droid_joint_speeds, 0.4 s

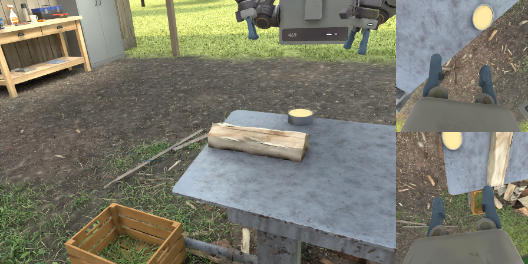R joints 146 36 60 106 64 -40 61, 387 -155 951, 15 24 -96, 96 19 20, 72. L joints 141 40 58 109 66 -36 104, 382 183 906, 10 -21 -97, -83 -56 4, 72. Torso joints 310. Base. Camera 1529 258 1137, -78 -47 -42, -48 87 -10

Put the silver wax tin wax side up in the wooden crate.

[-0.04, -0.01, 0.01, -0.02, -0.01, -0.01, 0.08, 0.56, -0.02, 0.03, 0.00, 0.02, -0.03, 0.02, -0.01, 0.56, 0.000, 0.000, 0.000, 0.000]
